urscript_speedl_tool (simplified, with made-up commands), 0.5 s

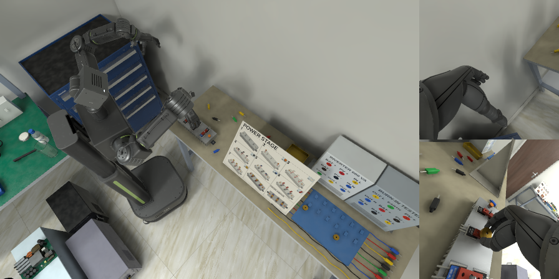R -156 1140 719, 1 100 0, 60 0 -80, 18, tips 13 25 104, 17 56 105, 3 54 105, -10 50 102, -24 52 92. L -393 898 1074, 0 100 0, -83 0 -56, 81, tips 13 10 103, 18 -89 104, 3 -90 105, -11 -90 102, -24 -88 86. Base. Camera 1211, -6 88 47, 100 7 0

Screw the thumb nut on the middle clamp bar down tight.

right: speedl(in_tool([0.001, 0.000, 0.000, 0.00, -0.01, 0.02]), a=5)
right: rq_move(175)
right: set_thumb([-0.004, -0.029, 0.007])
right: set_index([0.000, 0.025, 0.004])
right: set_middle([-0.001, 0.015, 0.003])
right: set_ring([0.000, 0.006, 0.000])
right: set_little([0.000, 0.006, 0.000])
left: speedl(in_tool([0.000, 0.000, 0.000, 0.00, 0.00, 0.00]), a=5)
left: rq_move(0)
left: set_thumb([0.000, 0.000, 0.000])
left: set_index([0.000, 0.000, 0.000])
left: set_middle([0.000, 0.000, 0.000])
left: set_ring([0.000, 0.000, 0.000])
left: set_little([0.000, 0.000, 0.000])
set_base([0.000, 0.000, 0.000])
